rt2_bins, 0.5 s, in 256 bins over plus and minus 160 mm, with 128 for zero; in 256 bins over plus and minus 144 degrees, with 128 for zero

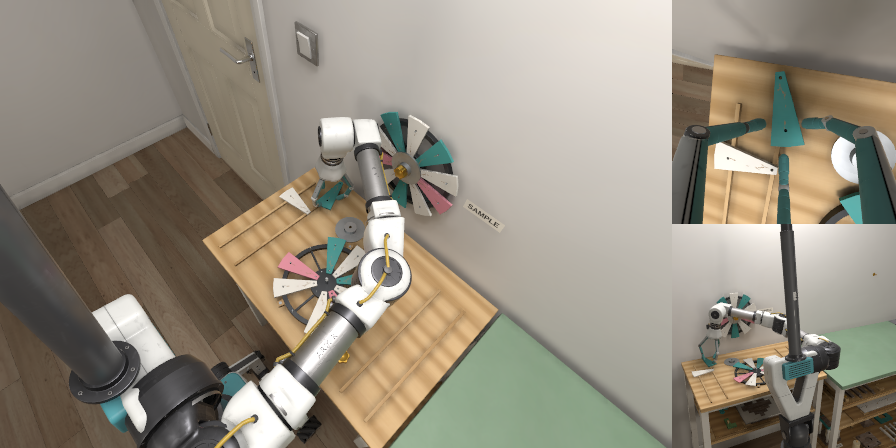R 676 173 41, 6 17 -98, -37 -91 -19, 57, tips 0 -35 199, 30 17 199, -30 17 199. Camera 223 -312 867, 40 39 -83, 71 -71 1

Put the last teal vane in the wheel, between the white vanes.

0 128 128 126 126 129 129 172 128 128 128 128 128 128 128 128 128
